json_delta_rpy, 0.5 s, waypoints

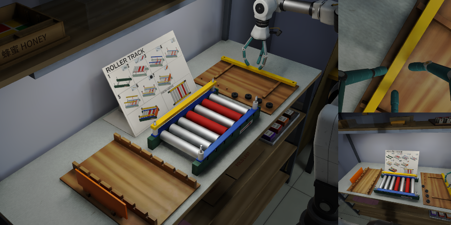R 590 -558 881, 0 0 -100, 0 100 0, 50, tips 0 -22 200, 31 18 199, -31 18 200. Base. Camera -110 938 1815, 51 -61 -61, -77 -64 -1

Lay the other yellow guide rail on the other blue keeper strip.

{"arm": {"position": {"x": -6.5, "y": 0.1, "z": -30.6}, "thumb": {"thumb_x": 0.0, "thumb_y": 0.4, "thumb_z": 0.1}, "index": {"index_x": -0.5, "index_y": 0.1, "index_z": 0.0}, "middle": {"middle_x": 0.4, "middle_y": 0.7, "middle_z": 0.0}}, "base": {"forward": 0.1, "left": -0.1, "turn_left": 0.0}}
